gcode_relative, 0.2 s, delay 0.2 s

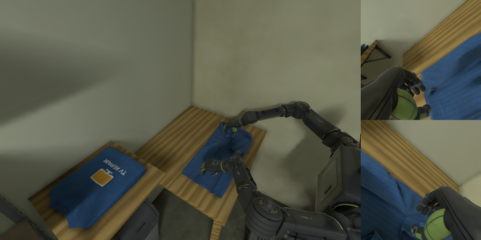R 627 -248 894, 8 0 -100, 100 1 8, 28, tips 15 25 124, 21 68 125, 4 68 125, -13 69 122, -27 71 109. L 592 127 905, 16 1 -99, -99 0 -16, 28, tips 15 -25 124, 21 -68 125, 4 -69 125, -12 -69 122, -28 -71 109. Base. Camera 371 714 1745, 46 -65 -60, -83 -56 -2

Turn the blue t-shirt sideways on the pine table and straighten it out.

T1 G91 G1 X11.7 Y-18.6 Z0.3 A0.2 B0.2 C-0.4 S28.3
T2 G91 G1 X11.4 Y-7.9 Z0.8 A-0.1 B-0.1 C0.0 S28.9
